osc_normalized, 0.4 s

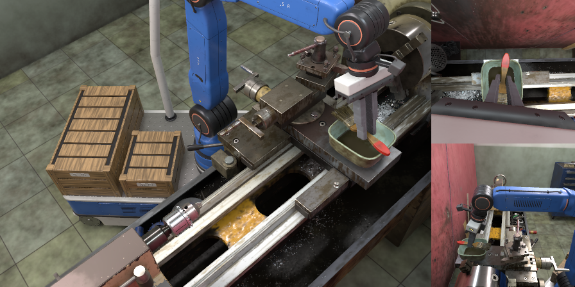R 723 -482 371, 17 -24 -96, -82 -58 0, 18. Camera 494 -1199 1187, -13 63 -76, 99 9 -9

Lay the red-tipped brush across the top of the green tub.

[0.002, 0.003, -0.038, 0.000, 0.000, 0.000, 0.32]
